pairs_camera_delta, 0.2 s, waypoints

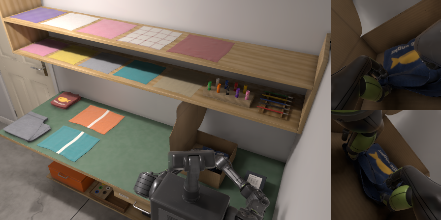R 334 366 1803, 10 71 70, 10 -70 70, 3, tips 16 42 122, 22 59 125, 4 61 124, -13 56 122, -28 57 109. L 228 331 1847, 11 70 70, -12 71 -69, 5, tips 15 -39 123, 21 -60 125, 4 -59 125, -13 -55 122, -27 -56 109. Base. Camera 1384, 0 -82 -58

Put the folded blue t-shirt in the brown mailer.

R: position x=-6 y=+13 z=-5 rotation rx=-3.9 ry=-1.3 rz=+1.7 grip=-3 thumb thumb_x=+1 thumb_y=+14 thumb_z=-6 index index_x=-1 index_y=-11 index_z=-4 middle middle_x=+0 middle_y=-4 middle_z=-2 ring ring_x=+0 ring_y=+0 ring_z=+0 | L: position x=-8 y=+12 z=-4 rotation rx=-4.0 ry=-1.2 rz=+1.7 grip=-5 thumb thumb_x=+2 thumb_y=-16 thumb_z=-6 index index_x=+0 index_y=+10 index_z=-4 middle middle_x=+1 middle_y=+3 middle_z=-1 ring ring_x=+0 ring_y=+0 ring_z=+0 little little_x=+0 little_y=-1 little_z=+0 | base forward=+1 left=+0 turn_left=+0.0
